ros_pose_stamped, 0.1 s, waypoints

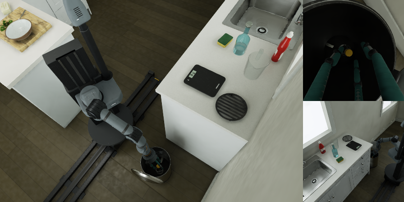R 588 172 281, 41 14 -90, 85 29 43, 68. Base. Camera 973 82 2110, -45 17 -88, 52 85 -10
pose: {position: {x: 0.5876, y: 0.1717, z: 0.2810}, orientation: {x: 0.566, y: 0.794, z: 0.180, w: 0.128}}
gripper: {position: 0.0678}
base: {forward: 0.0000, left: 0.0000, turn_left: 0.000}

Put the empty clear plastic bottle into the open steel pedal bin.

pose: {position: {x: 0.5583, y: 0.1620, z: 0.4016}, orientation: {x: 0.561, y: 0.797, z: 0.181, w: 0.130}}
base: {forward: 0.0001, left: -0.0003, turn_left: -0.001}
